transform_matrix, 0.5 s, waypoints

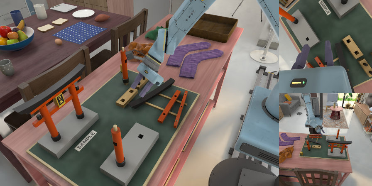R 567 259 174, 30 64 -71, 91 -42 0, 45. Base. Camera 232 748 660, 41 -63 -66, -85 -52 -3
matrix: 0.301 0.907 0.296 0.567 0.643 -0.422 0.639 0.259 0.705 -0.002 -0.710 0.174; gripper: 0.045
base: 0.000 0.000 0.000

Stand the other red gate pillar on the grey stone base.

matrix: 0.546 0.642 0.538 0.671 0.451 -0.767 0.457 0.092 0.706 -0.006 -0.708 0.186
